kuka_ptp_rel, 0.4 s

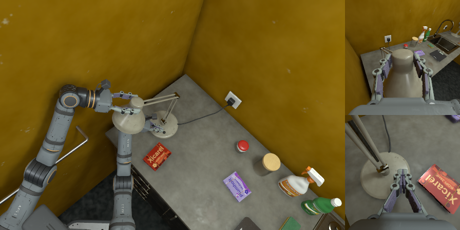R joints 59 -5 73 -58 -113 54, 622 -354 978, 8 -75 -66, -99 -11 0, 0. L joints 110 -22 31 60 -82 -21, 559 -222 1339, 14 -94 -32, -97 -20 17, 55. Torso joints 543. Camera 84 -253 2197, 46 -12 -88, 2 -99 14

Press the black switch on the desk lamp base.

R: PTP_REL {A1 -1.72, A2 2.71, A3 -0.36, A4 2.60, A5 2.03, A6 1.01}
R: GRIP(0.1)
L: PTP_REL {A1 -0.04, A2 0.01, A3 0.07, A4 -0.01, A5 -0.02, A6 0.02}
L: GRIP(42.4)
